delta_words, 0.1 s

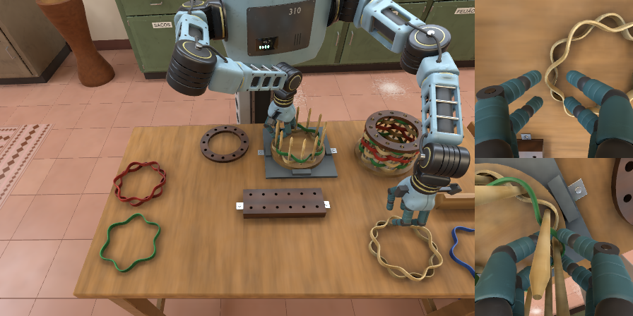R 109 679 687, -3 100 1, -86 -3 51, 4, tips 18 -9 130, 19 11 131, -19 11 130, -19 -10 131. L 398 680 366, 0 100 0, -1 0 -100, 28, tips 19 22 131, 19 -22 131, -19 -22 131, -19 21 131. Base. Camera 742, -4 76 65, 100 5 0

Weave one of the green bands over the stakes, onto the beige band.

R up 2 open 4t500497500i500503500m500503500r500497500 L down 18 away 1 tipaway 0 close 6t500496500i500504500m500504500r500496500 B500500500
